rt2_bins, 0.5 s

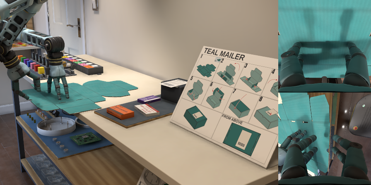R 284 48 878, 44 3 -90, -90 -6 -44, 39, tips 19 -28 131, 19 28 131, -19 28 131, -19 -28 131. L 416 122 835, 0 0 -100, 7 -100 0, 112, tips 19 67 131, 19 -67 131, -19 -67 131, -19 67 131. Base. Camera 19 -1390 1275, 46 85 -28, 88 -48 -1

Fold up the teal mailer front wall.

0 129 129 109 128 128 128 164 128 128 128 128 128 128 128 128 128 128 128 128 184 160 148 128 128 128 0 128 129 128 128 125 127 128 124 126 128 131 127 128 128 128
